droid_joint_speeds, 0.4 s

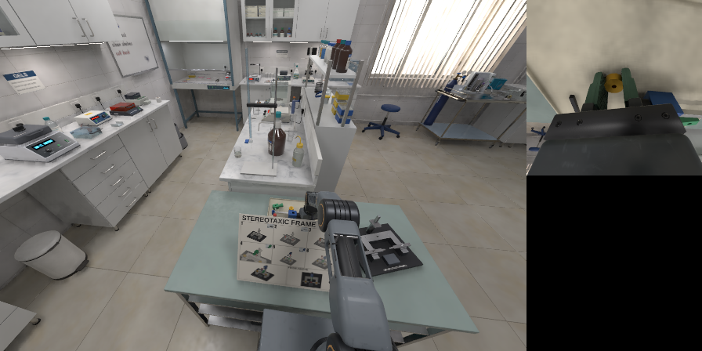R joints -1 72 62 0 45 -16, 634 13 19, 0 0 -100, -30 95 0, 25. Torso joints 592. Base. Camera 25 177 830, 77 10 -63, 13 -99 0

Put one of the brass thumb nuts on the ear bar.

[0.16, -0.37, 0.44, 0.00, -0.09, -0.80, 1.00, 0.000, 0.000, 0.000, 0.000]
